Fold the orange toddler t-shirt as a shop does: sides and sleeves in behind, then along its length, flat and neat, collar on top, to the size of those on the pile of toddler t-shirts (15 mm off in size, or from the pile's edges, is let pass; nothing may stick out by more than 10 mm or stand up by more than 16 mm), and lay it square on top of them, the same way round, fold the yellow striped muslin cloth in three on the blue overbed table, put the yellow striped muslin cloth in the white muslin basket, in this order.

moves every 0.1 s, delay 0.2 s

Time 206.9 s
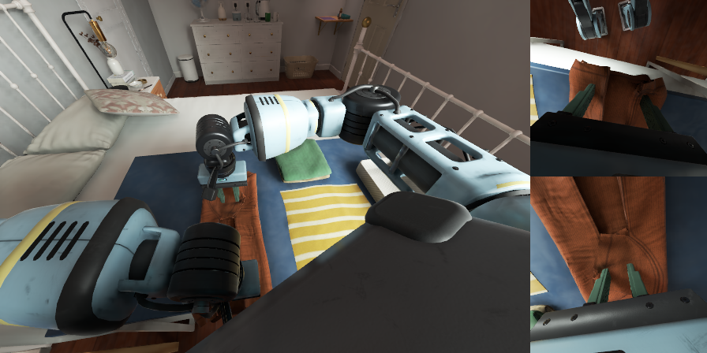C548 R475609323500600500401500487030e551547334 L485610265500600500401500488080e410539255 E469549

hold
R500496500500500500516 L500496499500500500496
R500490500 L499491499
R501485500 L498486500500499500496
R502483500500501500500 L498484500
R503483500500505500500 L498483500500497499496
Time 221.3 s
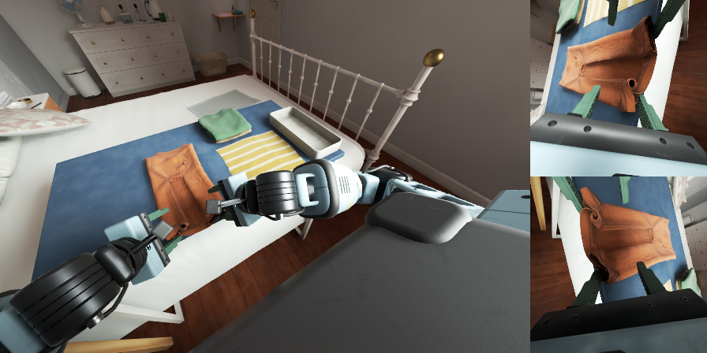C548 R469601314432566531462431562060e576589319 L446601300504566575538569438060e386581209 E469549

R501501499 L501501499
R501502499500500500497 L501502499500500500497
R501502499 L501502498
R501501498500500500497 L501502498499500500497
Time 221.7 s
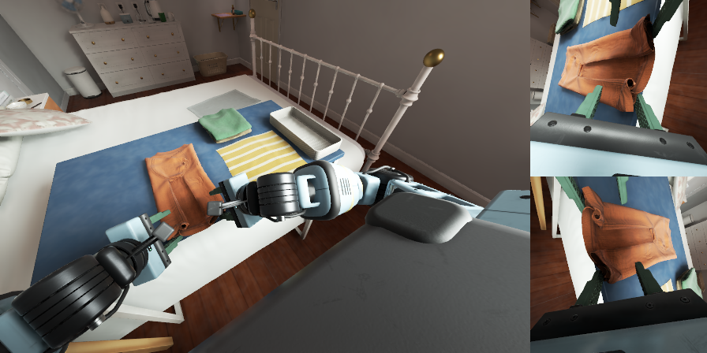C548 R469601313432566531462431562054e576589319 L446601299504566575538569438054e386582209 E469549

R501501498
R500501499500500500497 L500501499500500500497
R500501500 L501501499
R501501499500500500497 L501502499500500500497
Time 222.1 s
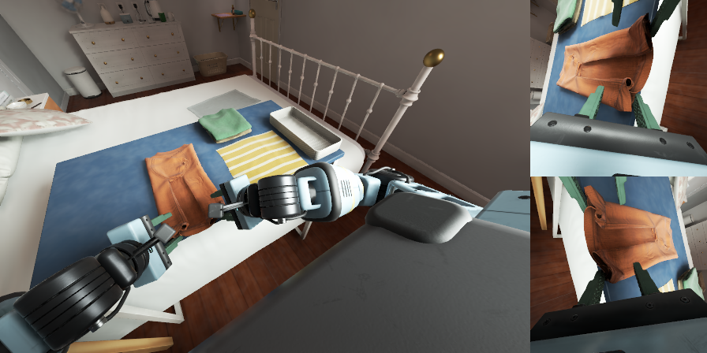C548 R469602313432566531462432562048e576590319 L446602299504566575538568438048e386582209 E469549

R501502499 L501502499
R501502499500500499497 L501501499500500500497
R501501499 L500501499
R501501499500500500497 L500501499500500500497
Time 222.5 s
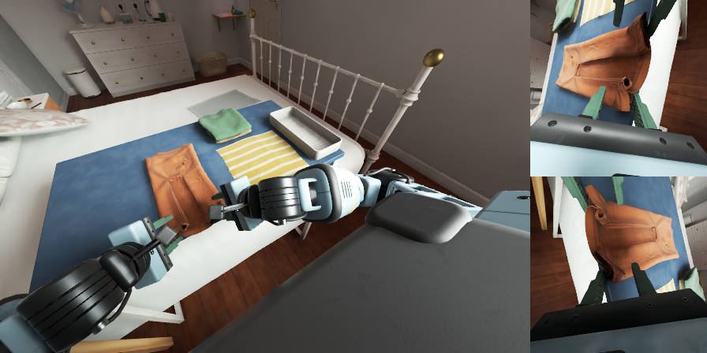C548 R470603312432566531462432563042e577590318 L447603298504566575538568438042e387582209 E469549

R501501499 L501501498
R501501499500500500497 L501501498500500500497
R501502498 L501501499
R501502498500500500497 L500501499500500500497
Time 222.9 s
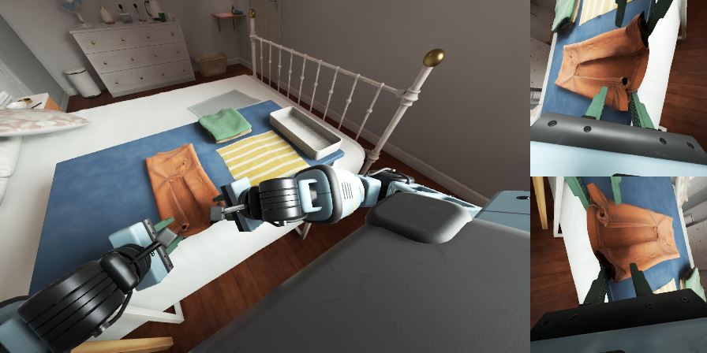C548 R470603312432566531462432562036e577590318 L447603298504566575538568438036e387583208 E469549

L501502499
R500502499500500500497 L501502499500500500497
R501502499 L501501499
R501502499500500500497 L501501499500500500497
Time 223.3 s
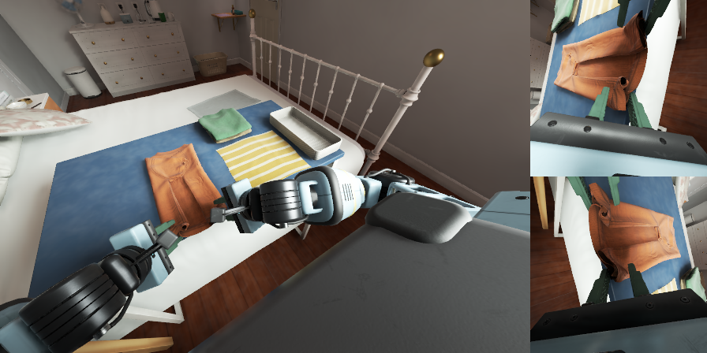C548 R470604311432566531462432562030e577591318 L447604297504566575538568438030e387583208 E469549

R501501499 L501502498
R500501499500499500497 L501502498500500500497
R501501499
R501502499500500500497 L500501499500500500497
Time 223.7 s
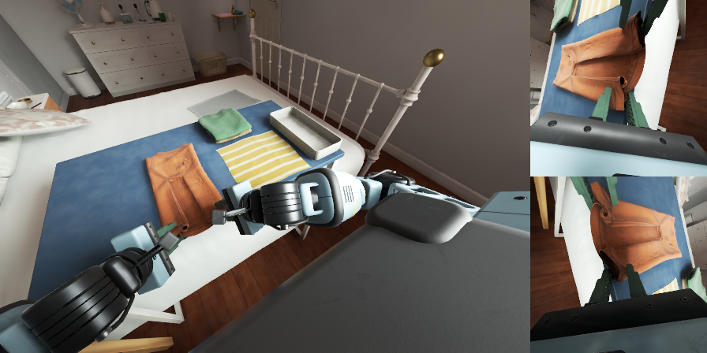C548 R471604311432566531462432562024e578591318 L448604297504566575538568438024e387584208 E469549

L500502499
R500501499500500500497 L501502499500500500497
R501501499 L501501499
R501501499500500500497 L501500499500500500497
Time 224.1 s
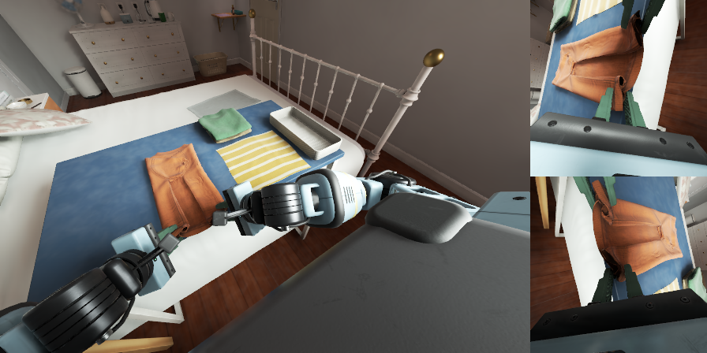C548 R471605310432566531462432562018e578591317 L448605296504566575538568438018e387584207 E469549

L500500500
R500500499500500500497 L500500500500500500497
hold
R500500500500500500497 L500500500500500500497
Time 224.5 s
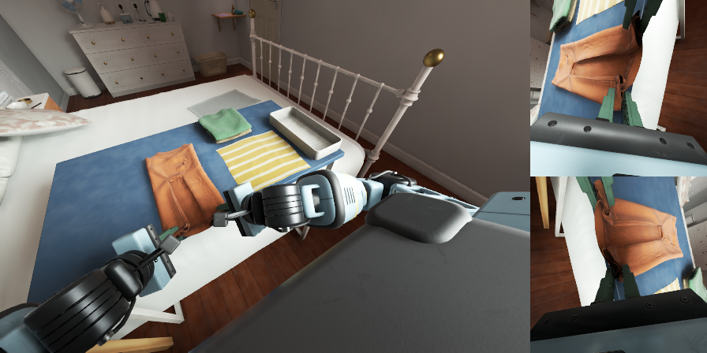C548 R471605310432566531462432562013e579591317 L448605296504566575538568438012e387584207 E469549

hold
R500500500500500500497 L500500500500500500497
hold
R500500500
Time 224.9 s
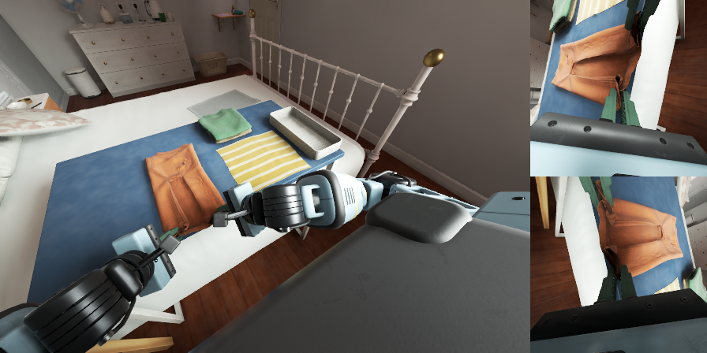C548 R471605310432566531462432562006e579591317 L448605296504566575538568438006e387584207 E469549

hold
R500499500500500500497 L500500500500500500497
R500495501499500499500 L500496500499500499504
R499491501498500499500 L499490501498500499500
R499487502497500498504 L499486502497500498500
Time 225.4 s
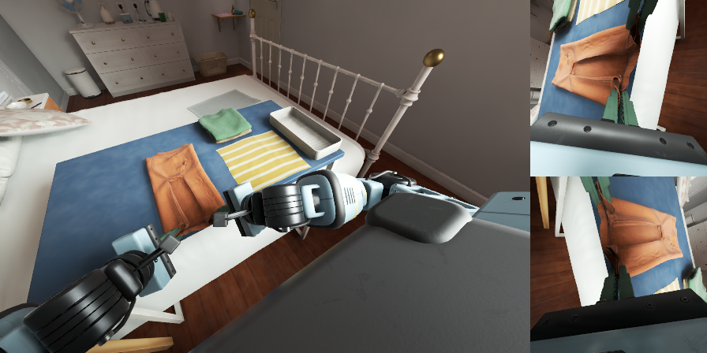C548 R471604310432567530461432563005e578591318 L448604296504567574539568437006e387584207 E469549

R499485502497500498500 L499485502496501498500
R498483503496500497500 L499483503495501497500
R497482504494500497500 L498482504495500497500
R496481506493500496500 L496481506494500496500e496483512
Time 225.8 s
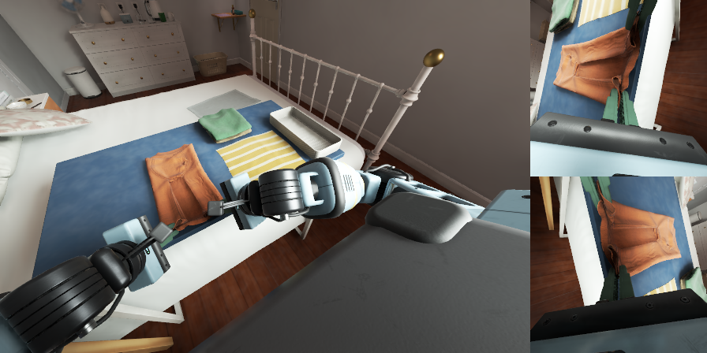C548 R471598311434570527459437566005e574588321 L447598297507571571540563433006e386579211 E469549

R495480507493500496500 L495481507493500495500e496481512
R493480508492500495500 L494480508492500495500
R492480509491500495500 L493480509491500495500
R492480511491500495500 L492480511491500495500
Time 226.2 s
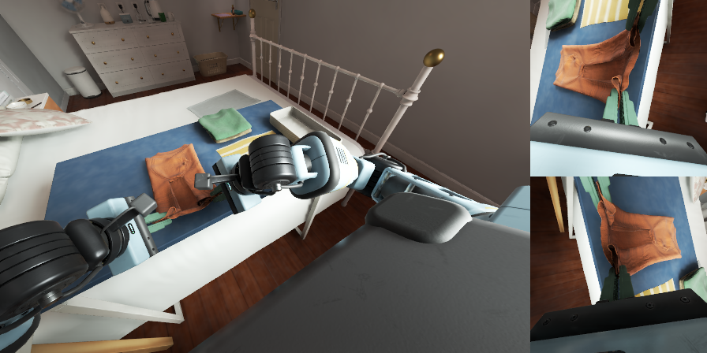C548 R468590314439577519456447572005e567582325 L445590300511577563544553428006e384572216 E469549

R492481512490500495500 L492481512491500494500
R492482512490500494500 L491482512490500494500
R491483512490500494500 L491482513490500494500
R490484514490500494500 L491484513490500494500
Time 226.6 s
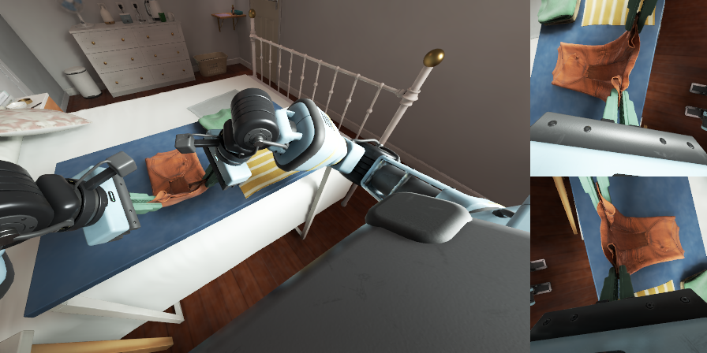C548 R465581319446584508452462579005e559575328 L442582305518584551548538421006e385565223 E469549

R491486514490500494500 L491485514490500494500
R491487513490500495500 L491487514491500494500
R491489513491500495500 L491490513491500494500
R491492513492500495500 L491492512492500495500
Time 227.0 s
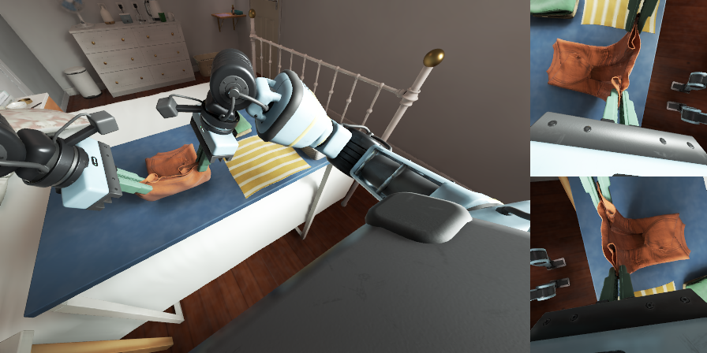C548 R461575325454589494449479583005e551568330 L437575311526589538551521417006e388560230 E469549

R491493512492500495500 L491492512492500495500
R492494511493500496500 L492494512493500495500
R493495510494500496500e490485501 L493495511494500496500
R494497508495500497500e493483502 L494496509495500497500
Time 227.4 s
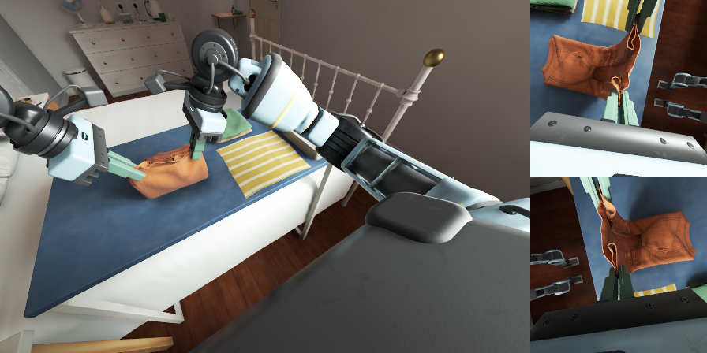C548 R457572331461590484448493585005e543563330 L434572316533590527552507415006e391556236 E469549

R495497507496500498500e495485502 L496497507496500498500
R497498504 L497499504
R499499502 L499500501499500500500
hold
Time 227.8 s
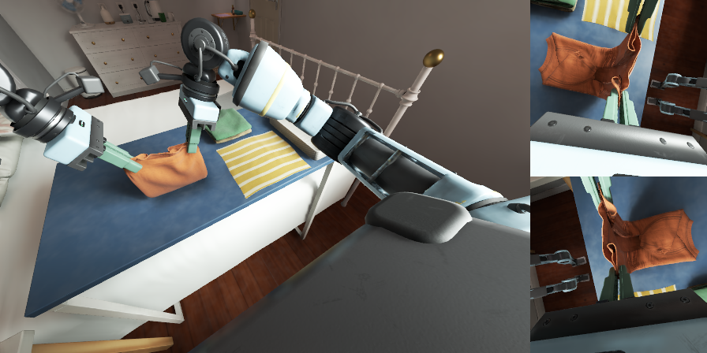C548 R455571333464591478448499585005e541557331 L431571320536591522552500415006e394553240 E469549

hold
R500501500499500500500
hold
R500500499 L500500499
R501499498 L501500498 B502500500
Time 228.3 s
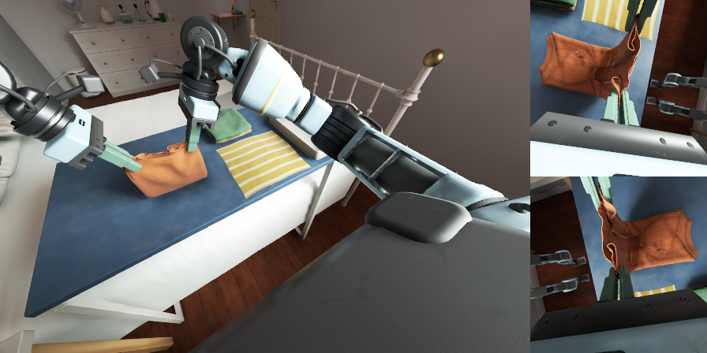C548 R455571334464591478448500585005e541557331 L431571320536591522552500415006e394553240 E469549

R502500497500500499500 L502500497 B504500500
R503501496 L503500496 B506500500
R504501495 L504500494 B507500500
R505500493 L505500492 B509500500
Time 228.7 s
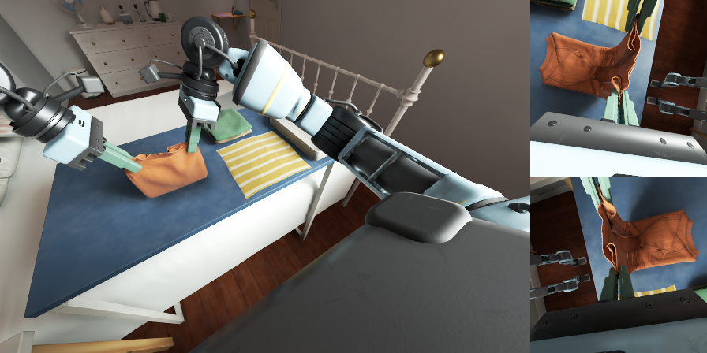C548 R455571333464591478448500585005e541557331 L432571319536591522552500415006e393554239 E469549

R506499491 L505500491 B510500500
R506500490 L505501491 B511500500
R506501489 L506501489 B513500500
R507500488 L507500488 B514500500
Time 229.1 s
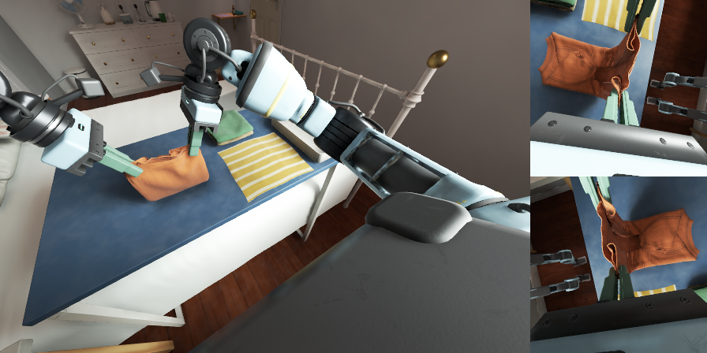C548 R458571329464591478448500585005e544559332 L434571315536591522552500415006e391555238 E469549

R507500488 L508500488 B515499500
R508500487 L508500487 B515499500
R509500486 L508500486 B516500500
R508500486 L508500486 B516500500
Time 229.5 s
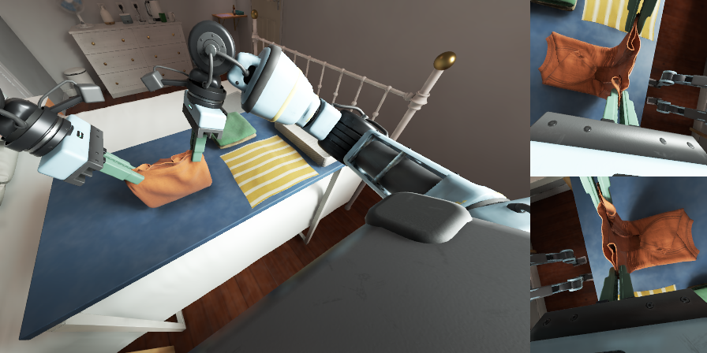C548 R461571324464591478448500585005e546560332 L437571310536591522552500415006e389556235 E469549

R508500487 L508500486 B516500500
R508500487500500500500 L509500487 B516500500
R508500486 L509500487 B516500500
R508500487 L507500487 B515500500
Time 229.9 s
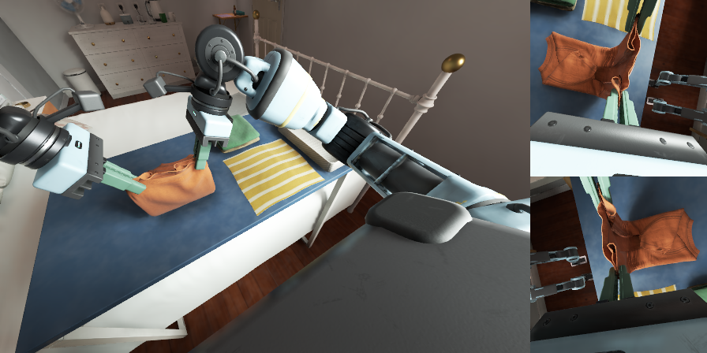C548 R465571318464591478448500585005e549562332 L441571304536591522552500415006e388557232 E469549

R508500488 L507500487 B514500500
R507500488 L507500488 B513500499
R506500489 L507500490 B512500499
R505500491 L506500491 B511500500
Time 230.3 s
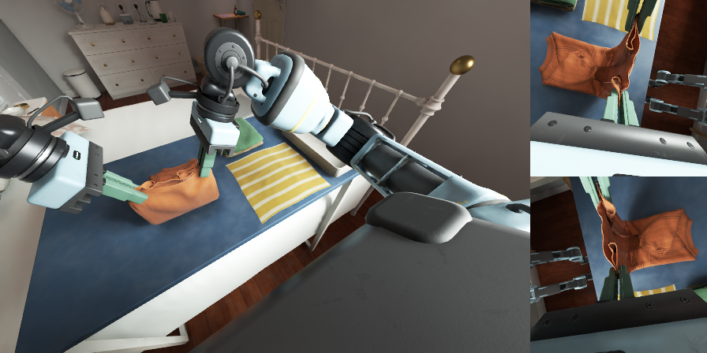C548 R468571312464591478448500585005e552563332 L445571298536591522552500415006e387558230 E469549

R505500492 L505500492 B510500500
R504500493 L504500493 B508500500
R503500495 L503500495 B506500500
R502499496 L502500496 B504500500
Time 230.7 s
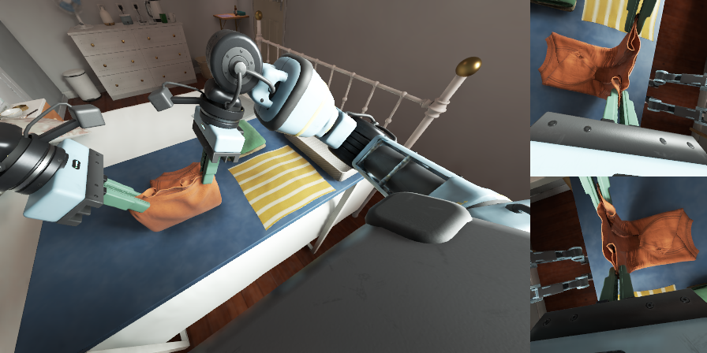C548 R470571308464591478448500585005e553564332 L447571294536591522552500415006e386559229 E469549

R502499498 L501500497 B503500500
R501500499
hold
hold
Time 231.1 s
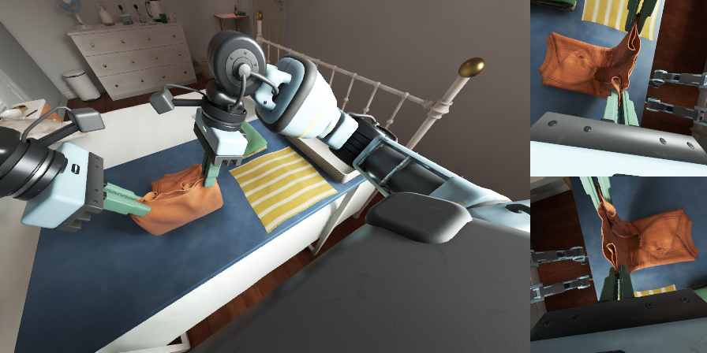C548 R471571307464591478448500585005e553564332 L448571293536591522552500415006e386559228 E469549

hold
hold
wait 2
B506500500
B520500500
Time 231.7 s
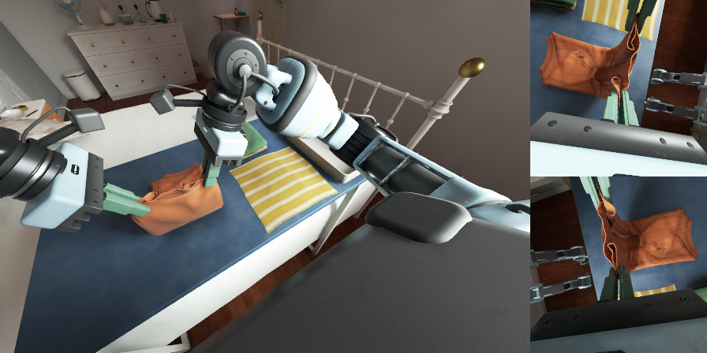C548 R471571307464591478448500585005e553564332 L448571293536591522552500414006e386559228 E469549

B535501500
B546501500
B548501500
B541501500
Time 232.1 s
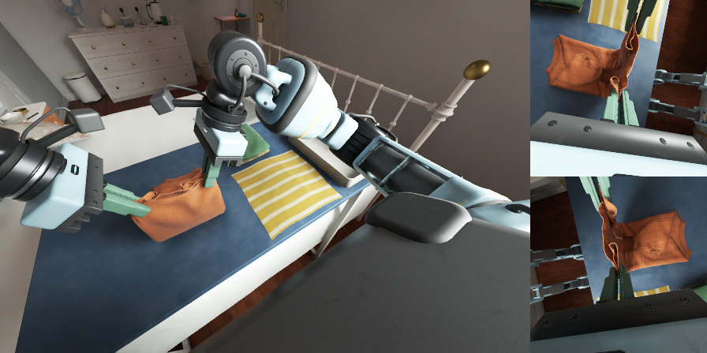C548 R471571307464591478448500585005e551564334 L448571293536591522552500415006e384559231 E468549

B527500500
B511500500
hold
hold
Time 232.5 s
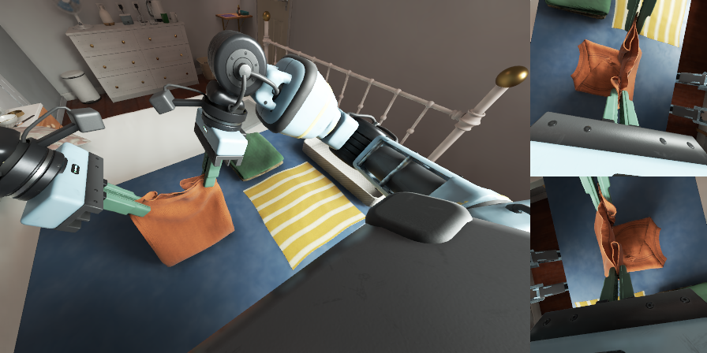C548 R471571307465591477448501585005e554564331 L448571293537591521552499414006e387559227 E469549

hold
hold
hold
hold
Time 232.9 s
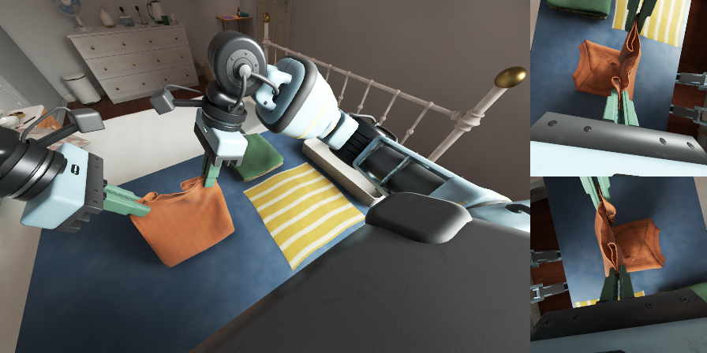C548 R471571307464591478448500585005e553564332 L448571293536591522552500415006e386559228 E469549

R500500500 L500500500
R498502503498500499500 L497502503498500499500
R495503506497500498500e500494502 L495503506497500498500
R493505508496500498500e501490503 L493505508496500497500
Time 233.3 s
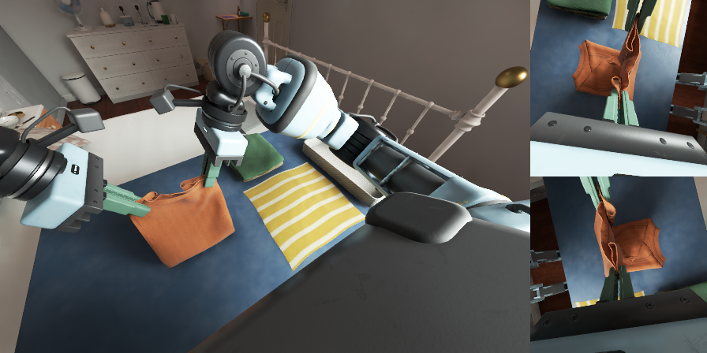C548 R471571307464591478448501585005e553564332 L447571293536591522552500414006e386559228 E469549

R493505510495500498500e498494501 L492506509495500497500
R493507512494500497500 L491507510494500497500
R492509513494500496500 L490508512494500497500
R491511513494500496500 L490511513494499496500
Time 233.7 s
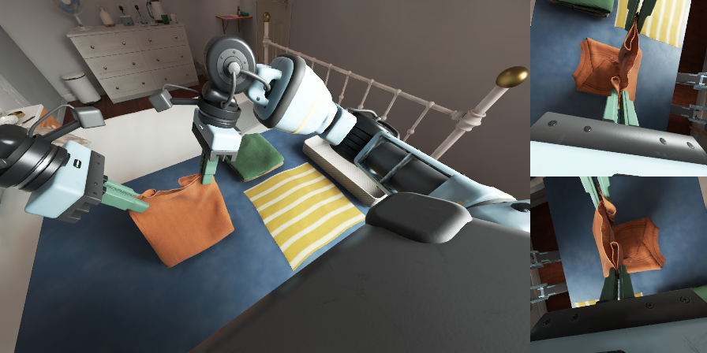C548 R468573311468590471448508585005e552562332 L444573297540590515552492415006e388560230 E469549

R490512514493500496500 L490512514493499496500
R490514515493500496500 L491514515493500495500
R491516516493500496500 L491515516493500495500
R492518515492500495500 L491517515493500496500
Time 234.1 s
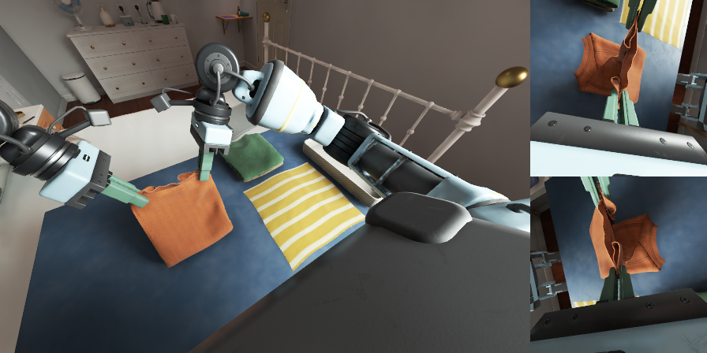C548 R464578317473589462449520584005e547563331 L440578303545589506551480417006e391561234 E469549

R492518513492500495500 L491517514492500496500
R492518512492500495500e485497497 L492517513491500495500
R493517511491500494500e484492498 L494517512491500494500e512496515
R494515510490500494500e481493496 L495516510490500494500e512493515
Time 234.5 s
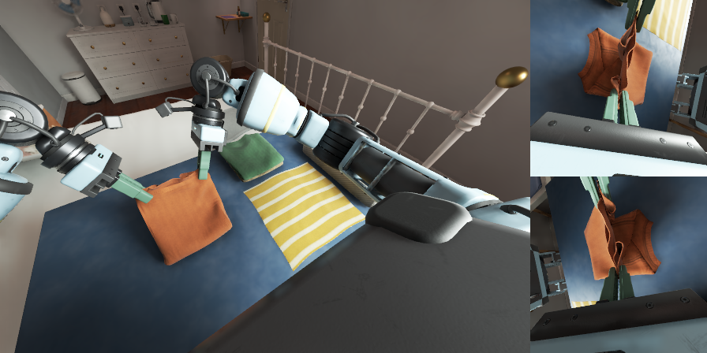C548 R460586323480585452451534580005e541563329 L436586309552585496549466420006e396562240 E469549

R495515509490500494500 L494514508490500494500e515494516
R495515507490500494500 L496514507491500494500
R496514505491500495500 L497514506491500495500
R497514504493500496500 L497514505493500496500
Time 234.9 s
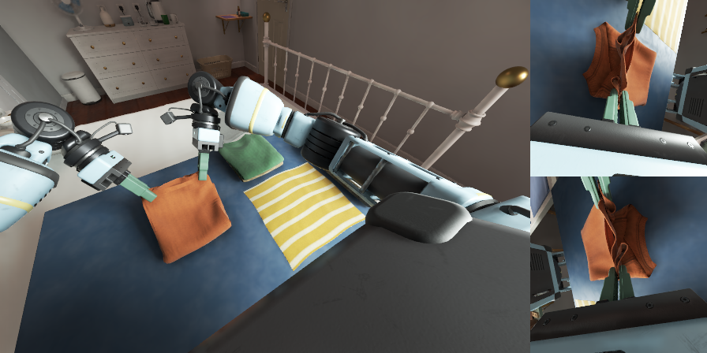C548 R458593328488579439454550574005e531561327 L433593313560579483545450426006e402560246 E469549

R498514504495500497500 L498513504495500497500
R498512503496500497500 L498512503496500498500
R498510502497500498500 L499510503497500498500
R499506501
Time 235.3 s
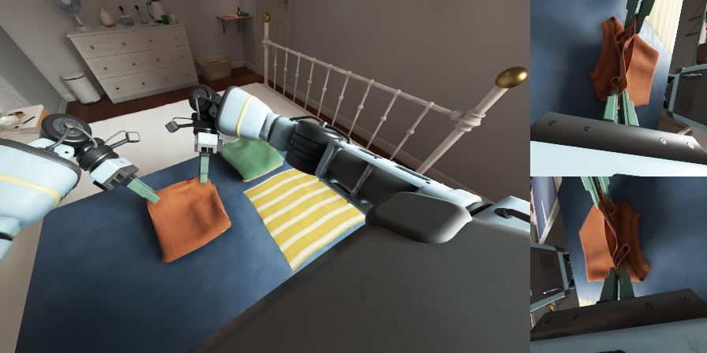C548 R456599330492573432458560568005e523560323 L432599315564573476542441431006e410559253 E469549

L500502500
hold
hold
hold
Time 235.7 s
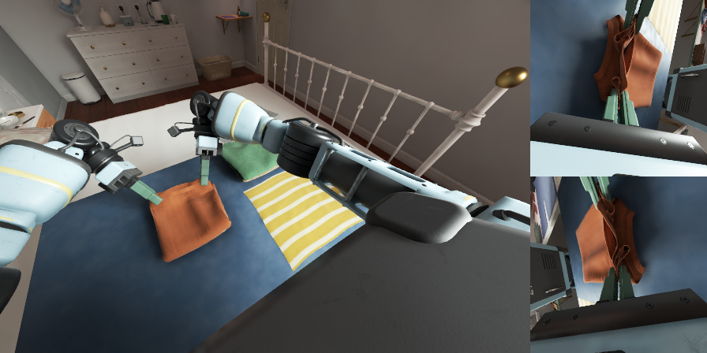C548 R456601330493571430458561567005e521560322 L432601315565572475541439432006e411559254 E469549

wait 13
R501500500 L500500501
R502500501 L501500501
R503501502 L502500501
R503501502 L502501502
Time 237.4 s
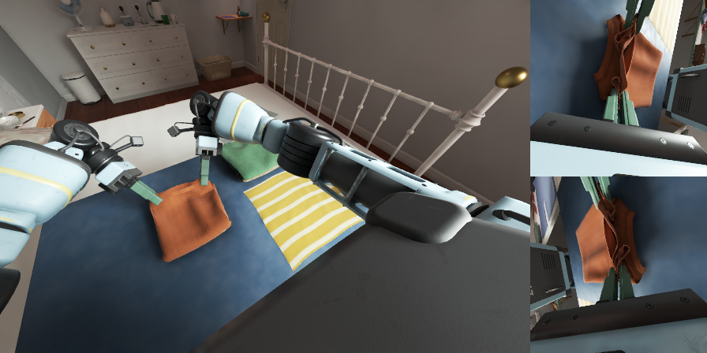C548 R456601330493572430458561567005e522560322 L432601316565572475541439432006e412559254 E469549

R502501502 L502501502
R502500502 L502500501
hold
hold
